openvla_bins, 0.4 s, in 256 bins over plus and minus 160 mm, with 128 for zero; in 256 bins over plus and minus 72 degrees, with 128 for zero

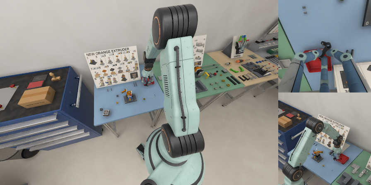R 67 -93 821, 0 58 82, -93 -30 21, 11, tips 0 -16 147, 11 6 147, -11 5 146. Base. Camera 678, 0 -58 -82

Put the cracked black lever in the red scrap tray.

137 102 144 128 94 79 0 128 128 128 128 128 128 128 128 128 128 128 128
